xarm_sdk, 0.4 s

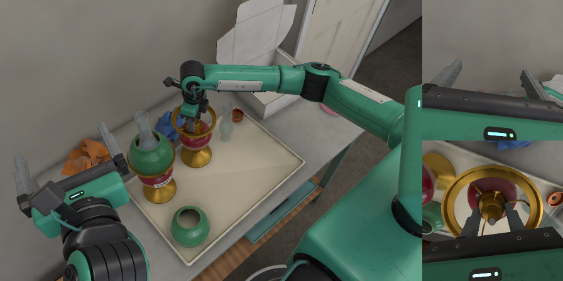R 678 -24 211, 0 0 -100, 51 -86 0, 46. L 452 377 690, 98 -19 -7, -19 -98 2, 110. Base. Camera 103 391 1101, 44 -37 -82, -64 -77 1
right.set_servo_cartesian([677.8, -23.9, 210.5, -179.8, 0.0, 30.7])
right.set_gripper_position(355)
left.set_servo_cartesian([451.7, 377.2, 690.1, 165.9, -85.8, 2.9])
left.set_gripper_position(850)
base.move(0.0, 0.0, 0.0)

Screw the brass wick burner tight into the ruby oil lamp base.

right.set_servo_cartesian([677.6, -22.4, 210.5, -179.8, 0.0, 30.7])
left.set_servo_cartesian([451.8, 377.2, 690.0, 166.2, -85.7, 2.7])
base.move(0.1, 0.2, 0.0)
